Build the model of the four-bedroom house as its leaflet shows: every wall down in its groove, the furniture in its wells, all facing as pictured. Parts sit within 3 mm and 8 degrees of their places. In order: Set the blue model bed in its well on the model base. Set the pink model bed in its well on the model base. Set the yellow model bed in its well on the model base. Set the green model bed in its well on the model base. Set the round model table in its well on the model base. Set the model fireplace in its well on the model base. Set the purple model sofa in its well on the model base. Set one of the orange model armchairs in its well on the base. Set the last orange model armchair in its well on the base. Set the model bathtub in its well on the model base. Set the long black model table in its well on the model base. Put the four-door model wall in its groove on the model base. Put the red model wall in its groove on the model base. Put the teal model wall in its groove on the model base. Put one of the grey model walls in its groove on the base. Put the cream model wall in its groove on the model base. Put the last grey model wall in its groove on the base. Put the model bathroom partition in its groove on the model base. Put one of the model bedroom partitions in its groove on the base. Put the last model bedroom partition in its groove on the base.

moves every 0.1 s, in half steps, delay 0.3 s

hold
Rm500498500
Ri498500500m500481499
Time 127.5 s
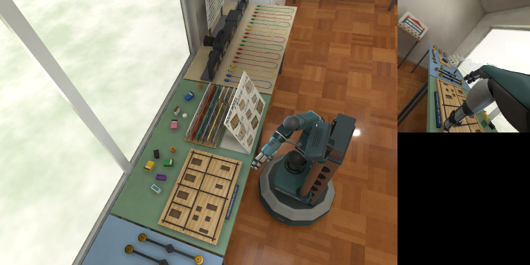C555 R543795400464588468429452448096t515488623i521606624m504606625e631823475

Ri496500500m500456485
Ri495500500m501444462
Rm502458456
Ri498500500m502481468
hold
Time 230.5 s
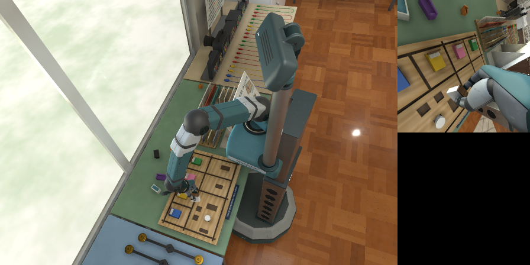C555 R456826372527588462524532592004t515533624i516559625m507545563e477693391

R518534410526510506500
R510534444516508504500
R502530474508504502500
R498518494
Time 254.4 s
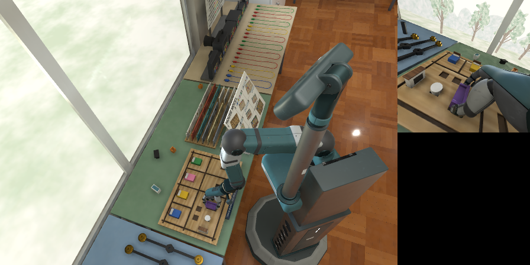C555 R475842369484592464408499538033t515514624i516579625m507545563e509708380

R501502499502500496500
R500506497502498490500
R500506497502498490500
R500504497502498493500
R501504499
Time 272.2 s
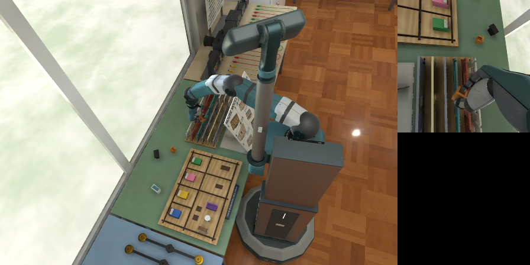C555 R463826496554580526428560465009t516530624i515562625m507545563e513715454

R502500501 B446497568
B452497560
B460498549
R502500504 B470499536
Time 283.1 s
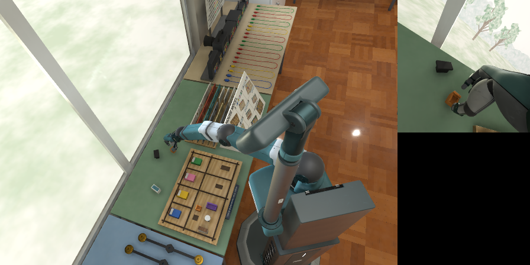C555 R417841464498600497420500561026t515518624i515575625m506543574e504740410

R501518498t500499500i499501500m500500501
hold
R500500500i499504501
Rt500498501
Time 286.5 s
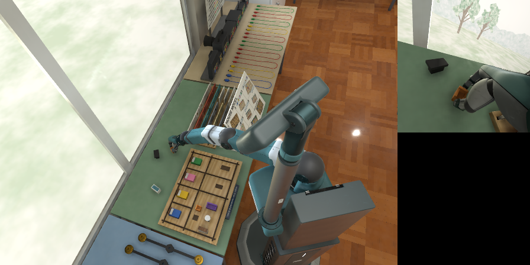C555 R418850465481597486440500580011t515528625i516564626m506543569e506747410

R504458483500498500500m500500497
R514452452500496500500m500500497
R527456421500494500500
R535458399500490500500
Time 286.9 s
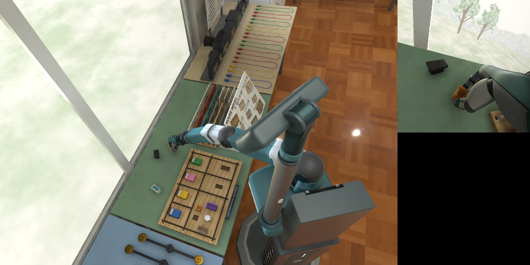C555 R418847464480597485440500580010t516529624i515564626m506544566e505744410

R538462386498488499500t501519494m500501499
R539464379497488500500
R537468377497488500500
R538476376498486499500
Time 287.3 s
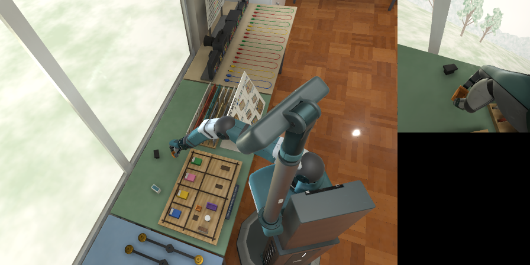C555 R424838447480597485436499576010t516529624i515564626m506544564e502722407

R538482373498484499500
R538486373498482499500
R538490373498482499500
R538496370497480500500
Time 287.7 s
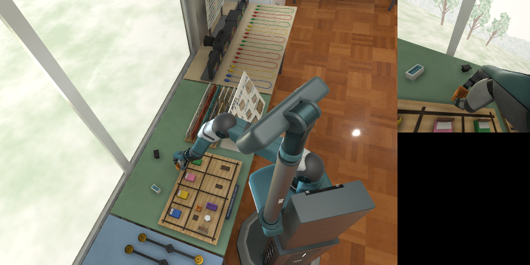C555 R432831421481597482428499570010t516530624i515564625m506545563e501704397

R537502372497480500500
R537508372497478500500
R538514373497478500500
R538518373497476500500
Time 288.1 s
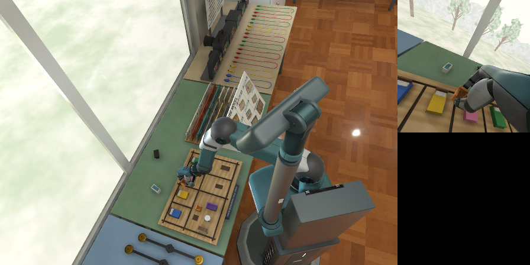C555 R441830395484596479420499559010t516530624i515563625m506545563e500696386

R536520379497476500500
R529530402497480500500
R522540427498486499500
R512542458498492499500
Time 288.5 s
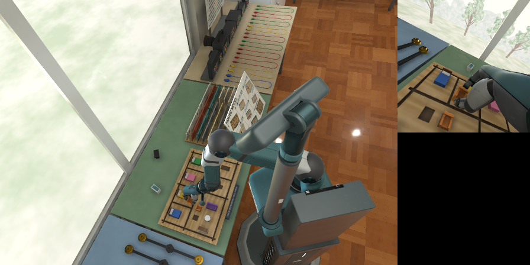C555 R449832369487596476411500545009t516530624i515563625m506545563e497696372

R504538483
R501522496
hold
R501500498
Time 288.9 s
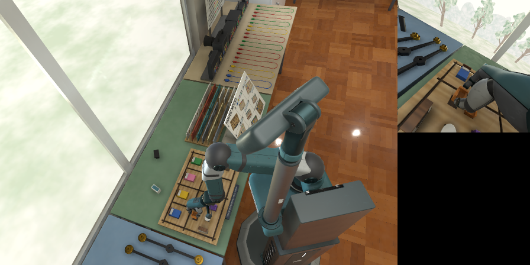C555 R453841357490596474407500537009t516530624i515563625m506545563e494702363

hold
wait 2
R500500500501498496500
R498502499502498491500
R496504499502496486500
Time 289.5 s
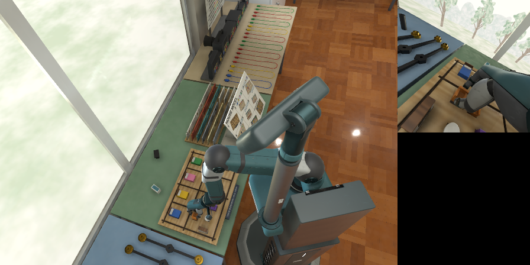C555 R453842356490596473407500537009t516530624i515563625m506545563e493705363

R496506499503496484500
R497504500503496487500
R498502499502498491500
R500502500t500517495
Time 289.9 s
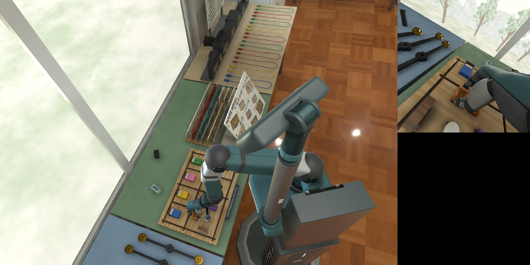C555 R453843356496597474407506536009t516530624i515563625m506545563e493704363

R500504500
R500504500
R500504500
R499502502
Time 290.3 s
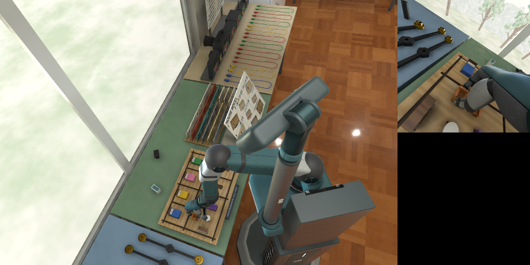C555 R453844356503597475407512534009t516531624i515563625m506545563e493703362

hold
R499500502
R500502503500500503500
R502504501501500508500
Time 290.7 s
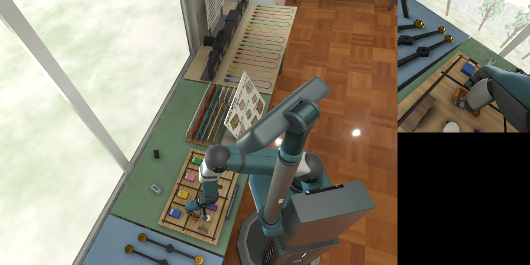C555 R452845356503597475407512534008t514531624i515563625m506545563e493704362

R504508501500500513500
R506508499498502514500
R506506499500502513500
R504506498499500510500
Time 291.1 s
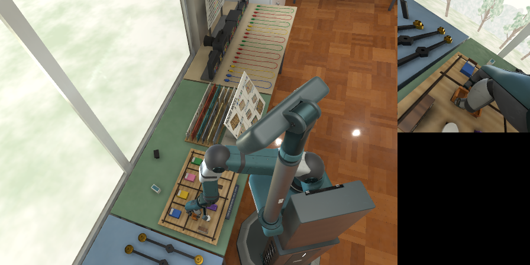C555 R452845357501597476406509534008t514531624i515563625m506545563e493705363

R504506498
R503504497500500503500
hold
R501502498
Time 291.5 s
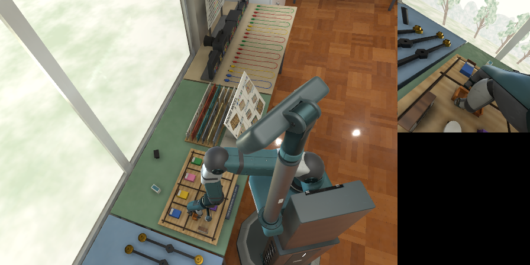C555 R453847356492597475406501535009t515531624i515563625m506545563e492708363

hold
Rt502513496i503485495
Rt501505499i501495499
R501500498t500499500i500501500
Rt500498500i500503500
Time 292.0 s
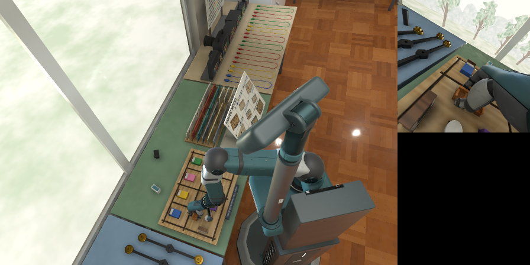C555 R453847356491596475406500535010t515530624i515564626m506545563e491709363

R500500500t500496500i500504500
Rt500494500i500506500m500498503
Rt500493500i500505499m500498507
Ri500502500m500499509
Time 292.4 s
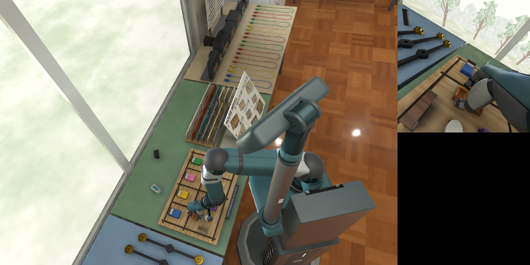C555 R453847356491596475406500535013t515528624i515566626m506545563e491709363

R500496500t500492500i500503500
R500476500t501480499i500515500m500501504
R493456505t500484500i500516500m500500502
R473450519500506500500t500490500m500500502
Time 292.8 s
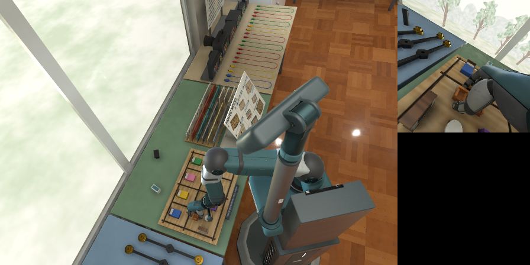C555 R453847356491596475406500535021t515522624i515572625m506543569e491709363

R450454539499510502500t500498500
R426462558497514500500
R410468571497516500500
R403474576497516500500
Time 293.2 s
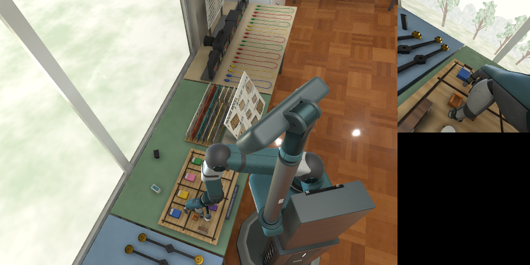C555 R451839358490596475407500536045t515505624i515587626m506543574e494702364

R402480580499516502500
R402496580497516503500
R402512580497516503500
R406526578497514503500
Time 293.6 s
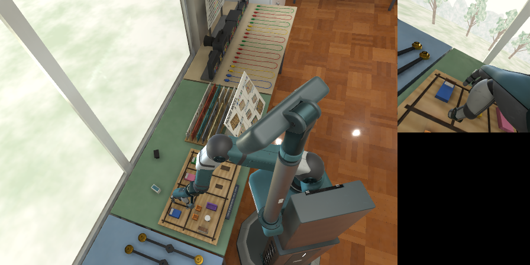C555 R433832371487596475411500546046t515505624i515588626m506543574e495700371

R412532575499512502500
R424530567500510503500
R437526554499508504500
R454520540500506503500
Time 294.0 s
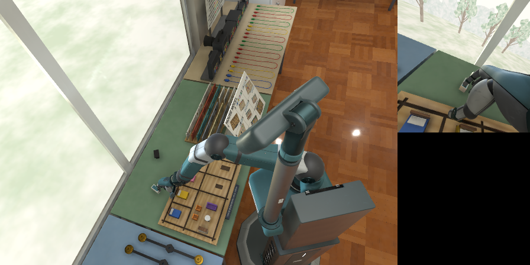C555 R411834388483595474417501556046t515505624i515588626m506543574e493711378

R470514527500504503500
R484506516
hold
hold
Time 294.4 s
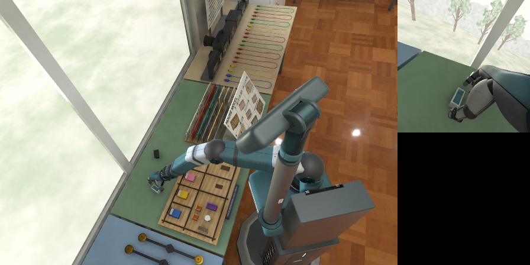C555 R397840399481595474421501561046t515505624i515588626m506543574e491727382

hold
hold
R503518500t500504500i500497500
R503534500
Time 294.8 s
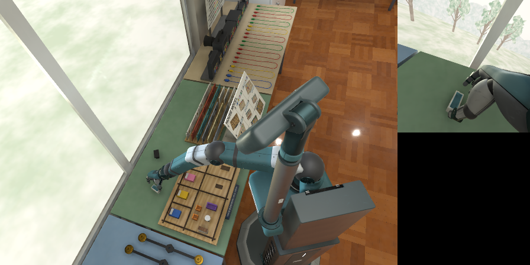C555 R395841401480595475421500561046t515505624i515588626m506543574e491730383

R501538498i500497500
R501530498t500504500
R503516500t500510500i500492500m500500498
Rt500503500i500498500m500500499
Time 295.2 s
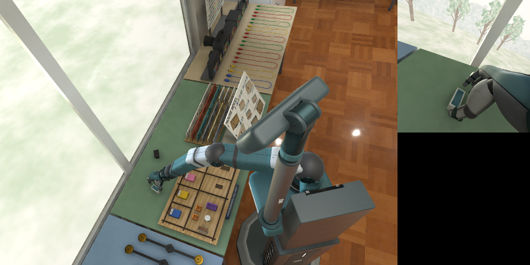C555 R395845401480595475421500561042t515508624i515586626m506543574e492734383

R500500500t500508499i500492499m500500498
R500500500t500495500i500503500m500500501
Rt500503500i500495500
Rt500502500i500497500m500500501
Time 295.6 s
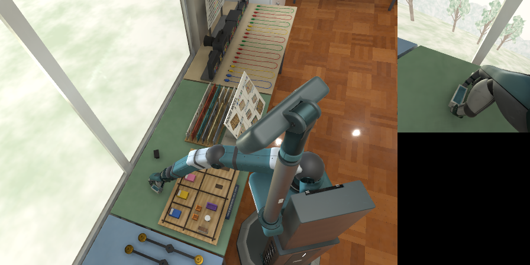C555 R396848401480595475421500561033t515515624i515581626m506544573e492738383

Rt500504500i500495500m500500498
Rt500504500i500496499m500500497
Rm500500497
Rt500505500m500500497
hold
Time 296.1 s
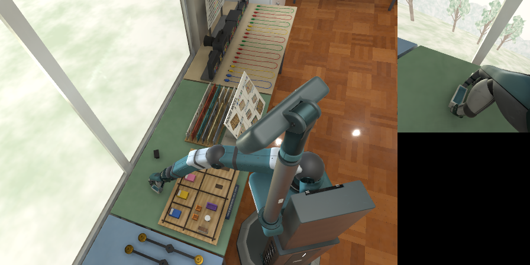C555 R396848401480595475421500561032t515515624i515579626m506544573e492738383

hold
R500500500
R500502500501498498500
R498502499508490494500
R497500497513480490500
R497500497517474488500
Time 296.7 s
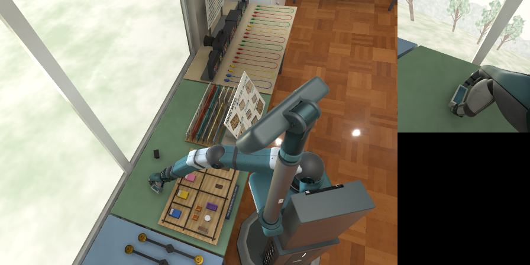C555 R396848401480595475421500561031t515515625i515579625m506544569e492738383

R497500497519472490500
R498500496520470491500
R498500496520472491500
R498500496519472493500
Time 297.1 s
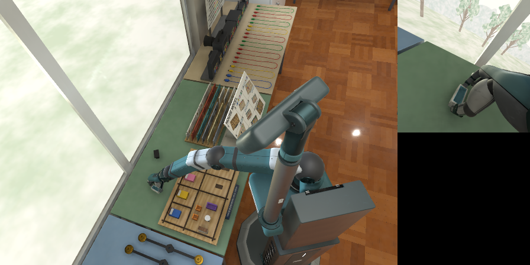C555 R395849401489598481414500551031t515515625i515579625m506544569e492740383

R499500494519472493500
R499500494519472495500
R500500497519472495500
R500502497521472497500
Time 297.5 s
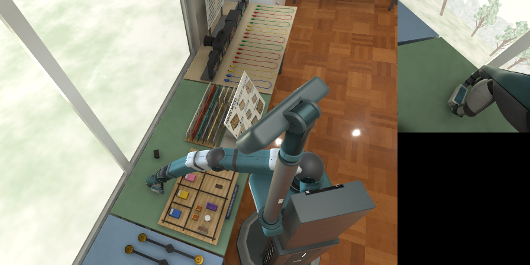C555 R395849400498600494405500532031t515515625i515579625m506544569e492741382

R501502496521470499500
R501500496521472499500
R501500496518474500500
R500500497511484499500
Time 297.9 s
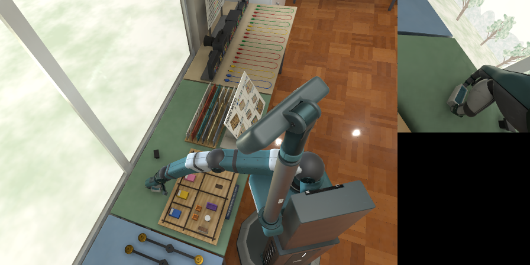C555 R395849400501600509401500511031t515515625i515579625m506544569e492742380

hold
hold
Rt499506499i501494500m500500499
R501496498t500511498i502488499
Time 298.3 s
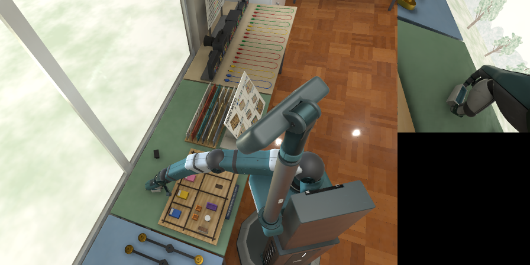C555 R395849400499598522400500493031t515515625i515579625m506544569e491741380

R503474500t500518497i502481498m500500497
R506450502t501519497i502481497m500500497
R526438509502502501500i501481497m500500497
R555444515500504500500t502520496m500500497
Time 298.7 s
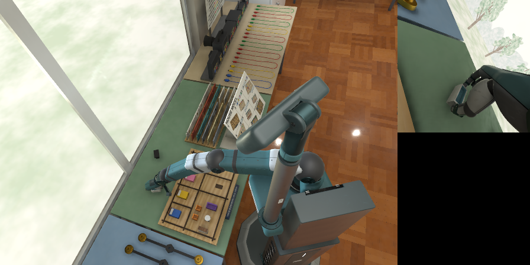C555 R395848400499598522400501493030t515516624i516578625m506544568e491741379

R590452523500506500500m500501498
R616462529501508498500i502481496m500501498
R628470534501508498500
R631476536501510498500
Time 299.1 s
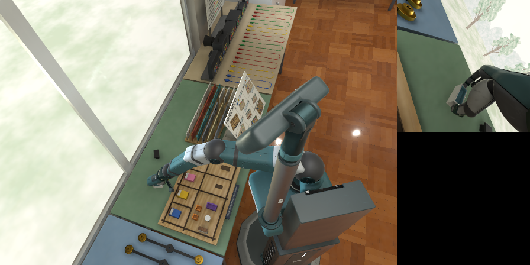C555 R403836402498597522400499495029t514516624i515577626m506544564e491723381

R634484536501512498500
R635492537501514498500
R634500539503514497500
R636506540501516496500
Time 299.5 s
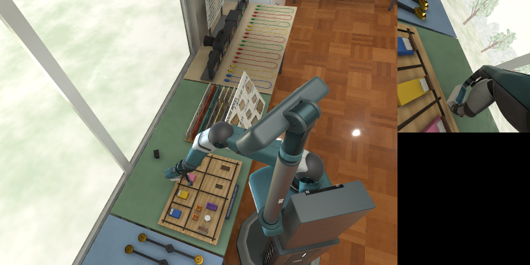C555 R430830408499597524400499502030t515516624i515577625m506545563e497702385

R634512539501518498500
R633518538501518498500
R631526539503520497500
R627532538501522498500
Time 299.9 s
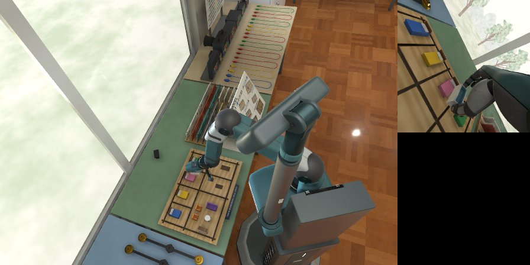C555 R458830415503597524401499512030t515516624i515577625m506545563e504693393

R612530534501520498500
R593528528501518498500
R563528521501512498500
R535528511501506498500
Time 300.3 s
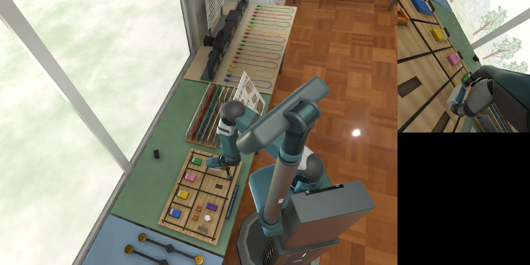C555 R486835422507597525404500527030t515516624i515577625m506545563e509695404

R515518507
R505506504
hold
hold
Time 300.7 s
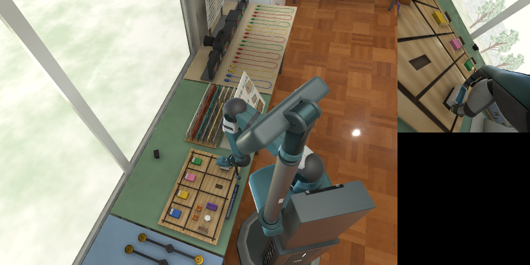C555 R497841425509596525406500534030t515516624i515577625m506545563e512701412

hold
R499502502497500497500
R500504503497500495500
R500504503497500495500
R499504502495500496500
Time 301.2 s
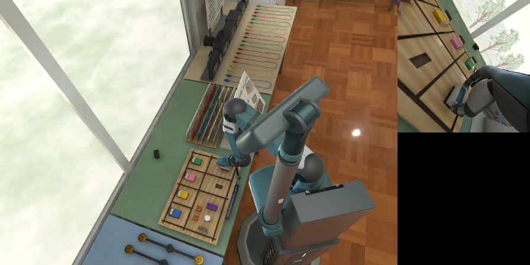C555 R497841425510596525406501534030t515516624i515577625m506545563e512702413

R499504502
R500506500
R500506500500500500500
R500506500
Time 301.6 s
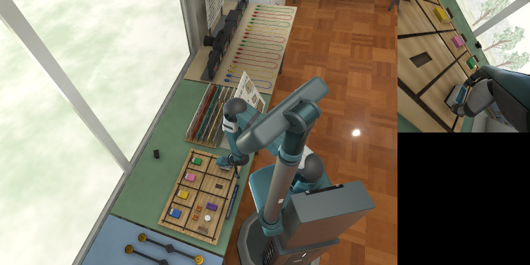C555 R497842426513597522406505534030t515516624i515577625m506545563e512701413

R498502499
R497500497
R497500497500498500500
R497502497502498501500
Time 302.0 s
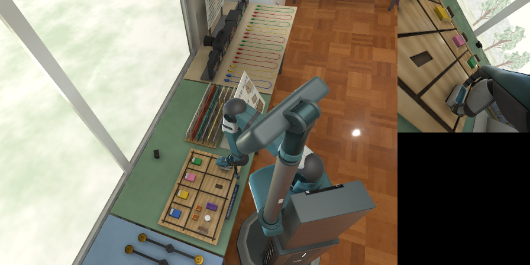C555 R497844426513597522406505534030t515516624i515577625m506545563e512703413

R498504496503498503500
R500506497503500505500
R503506500503500505500
R504508501503500505500
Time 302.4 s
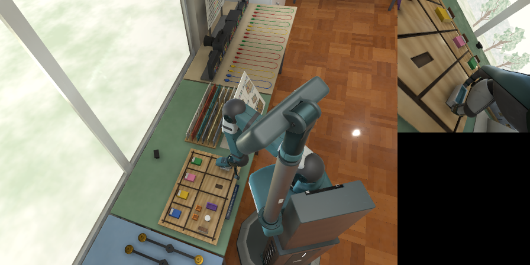C555 R496844425512597523406504534030t515516624i515577625m506545563e512703413

R505508504505502504500
R505506504
R503504503
R502502501500500500500
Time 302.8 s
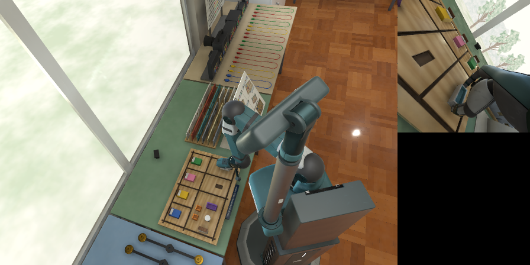C555 R497845425509596525406500534030t515516624i515577625m506545563e511706413

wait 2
Rt501510499i501491499
R500500500t500499500i500499500
Rt500498500i500502500
Rt500496500i500504500
Rt500495500i500506500m500499503
Rm500500506
Rt500498500i500502500m500500506
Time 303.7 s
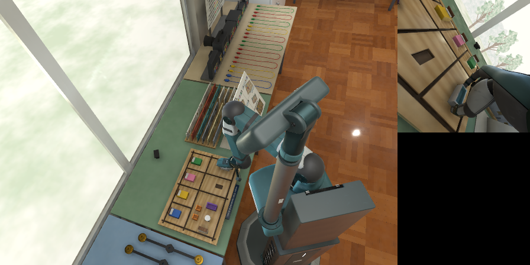C555 R497846426508596526406499534033t515514624i515579625m506545563e511707414

R500492500m500500506
R498470499m500500505
R487454500m500499504
R455456501497496500500m500500503
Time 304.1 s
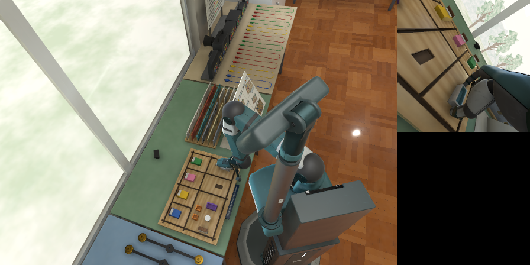C555 R497846426508596526406499534040t515510624i515584625m506544568e511707414

R422466500496492502500
R392478499494490501500
R376484499493490502500
R372488498493492502500
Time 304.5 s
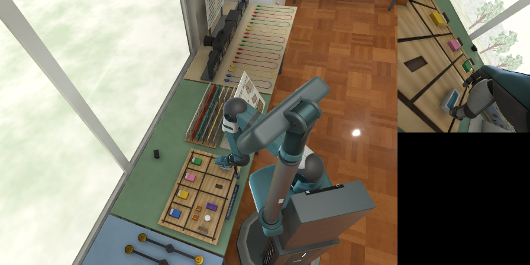C555 R493838426508596525406499533039t515510624i515584625m506543573e512699411

R369488495493494502500
R369488495493494502500
R369488495493496502500
R370488496493496502500
